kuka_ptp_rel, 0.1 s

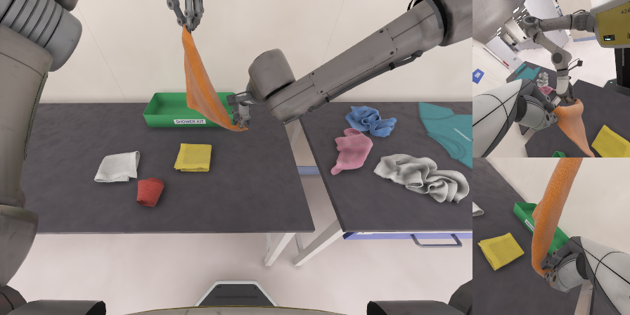R joints 115 49 -116 125 52 -46 101, 599 -17 238, 1 1 -100, 94 34 1, 0, tips 19 50 132, 28 63 137, 5 57 135, -12 52 132. L joints 101 37 -46 45 118 -110 -61, 705 132 474, -1 0 -100, 34 94 0, 0, tips 18 -50 134, 27 -59 137, 6 -48 131, -11 -51 131. Torso joints 709. Base. Head 0 49. Camera 135 0 605, 66 0 -75, 0 -100 0

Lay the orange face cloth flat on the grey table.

R: PTP_REL {A1 0.14, A2 -0.01, A3 -0.08, A4 0.08, A5 0.21, A6 -0.12, A7 -0.19}
R: SET_thumb({thumb_x -2.0, thumb_y -10.5, thumb_z 6.5})
R: SET_index({index_x 1.5, index_y 8.3, index_z 4.0})
R: SET_middle({middle_x 0.5, middle_y 7.1, middle_z 1.6})
R: SET_ring({ring_x 0.0, ring_y 5.6, ring_z 0.5})
L: PTP_REL {A1 -0.09, A2 0.10, A3 0.02, A4 0.25, A5 0.05, A6 0.06, A7 0.11}
